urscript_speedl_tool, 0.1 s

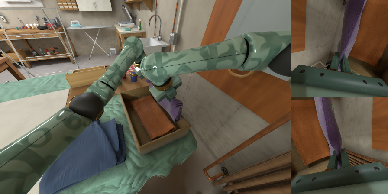R 116 305 335, 42 85 31, 77 -52 36, 12. L 48 306 487, 47 86 21, -78 51 -35, 8. Base. Head 0 42. Camera 1299, 0 67 74, 100 0 0

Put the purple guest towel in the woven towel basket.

speedl(in_tool([-0.011, -0.032, 0.080, 0.00, 0.00, 0.00]), a=5) # right
rq_move(239) # right
speedl(in_tool([0.001, 0.032, 0.080, 0.00, 0.00, 0.00]), a=5) # left
rq_move(241) # left
set_base([0.000, 0.000, 0.00])
set_head([0.00, 0.00])
